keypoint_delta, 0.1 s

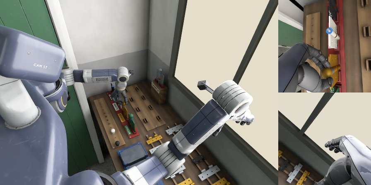R 314 490 377, 0 100 0, 83 0 55, 96, tips 15 -12 123, 21 106 124, 4 106 125, -13 107 122, -28 104 102. L -99 762 770, 34 91 -22, 77 -41 -49, 21, tips 15 -27 125, 23 -63 125, 6 -64 125, -10 -40 65, -21 -39 59. Base. Camera 1749, 0 66 75, 100 0 0

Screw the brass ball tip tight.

R500500500t500500500 L500500500487507508514493492t502484495i499505498m500506497r500500497l501500497 B500500500
